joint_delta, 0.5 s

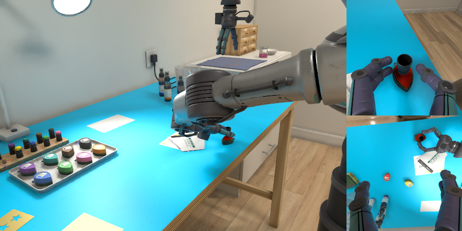R joints 147 7 18 81 -16 -69 -72, 379 -146 259, 0 0 -100, 0 100 0, 83, tips 0 -50 96, 8 49 97, -8 49 97. L joints 74 8 65 54 -10 -52 -19, 342 -77 33, -30 -83 -46, -94 33 0, 28, tips 0 20 96, 8 -20 96, -8 -19 97. Torso joints 279. Camera 12 618 377, 56 -75 -36, -81 -59 -3

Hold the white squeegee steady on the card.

R500500500500500500500494t500507500i500493500m500493500 L517525499523501492503504t500501500i500498500m500497500
